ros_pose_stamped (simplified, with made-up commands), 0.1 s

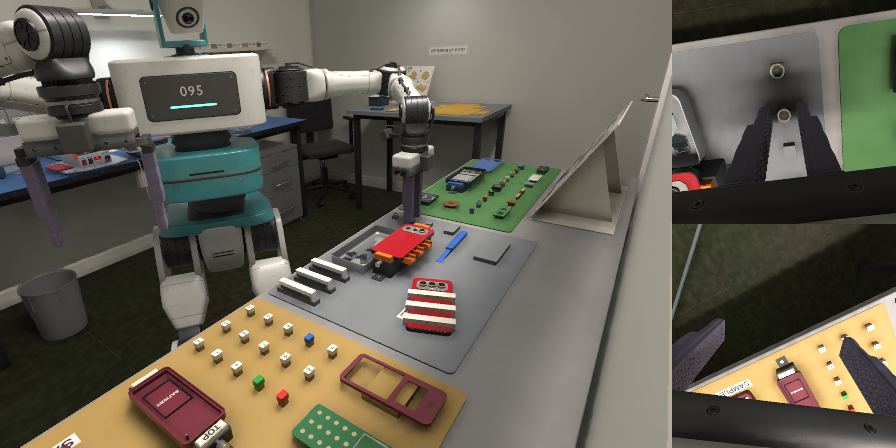R 521 -131 191, 0 0 -100, 0 100 0, 128. L 286 480 22, 0 0 -100, -58 81 0, 28. Camera 1133 40 417, -88 25 -40, 29 96 -5
right_pose: {position: {x: 0.5213, y: -0.1307, z: 0.1905}, orientation: {x: 0.000, y: 1.000, z: 0.000, w: 0.000}}
right_gripper: {position: 0.1280}
left_pose: {position: {x: 0.2862, y: 0.4801, z: 0.0215}, orientation: {x: 0.307, y: -0.952, z: -0.001, w: 0.001}}
left_gripper: {position: 0.0279}

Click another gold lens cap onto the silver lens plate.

right_pose: {position: {x: 0.5213, y: -0.1309, z: 0.1904}, orientation: {x: 0.000, y: 1.000, z: 0.000, w: 0.000}}
left_pose: {position: {x: 0.2862, y: 0.4801, z: 0.0217}, orientation: {x: 0.307, y: -0.952, z: -0.001, w: 0.001}}
left_gripper: {position: 0.0000}
